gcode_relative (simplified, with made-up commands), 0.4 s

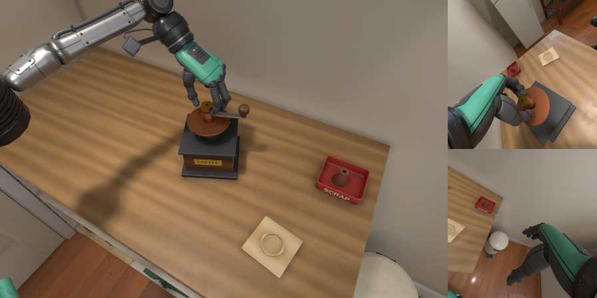R 441 -170 1131, 0 0 -100, 100 0 0, 96, tips 15 -12 123, 21 106 124, 4 106 125, -13 107 122, -28 104 102. L 565 370 1015, -1 1 -100, -27 96 2, 35, tips 15 -21 125, 24 -71 126, 6 -72 125, -10 -40 61, -22 -40 55. Base. Camera 270 3 1429, 43 46 -78, 70 -71 -3

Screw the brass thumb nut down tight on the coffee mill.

T2 G91 G1 X-0.6 Y-1.4 Z-0.5 A0.1 B0.1 C43.4 S35.4
T2 M100 (ring) 0.0 0.2 1.6
T2 M100 (little) 0.4 1.2 4.3
